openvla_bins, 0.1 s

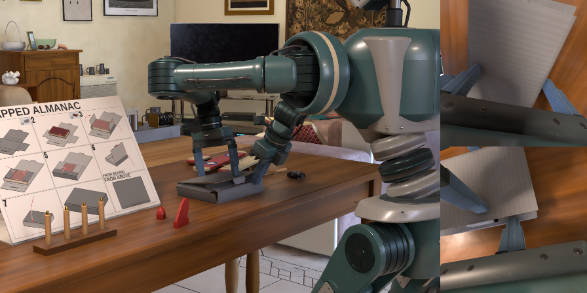R 96 86 1807, -37 81 46, 65 -13 75, 0. L -5 72 1837, 15 99 4, -75 9 65, 110. Base. Camera 445, 0 -98 -18

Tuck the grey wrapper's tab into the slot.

128 128 128 128 128 128 3 128 128 128 127 128 127 254 128 128 128
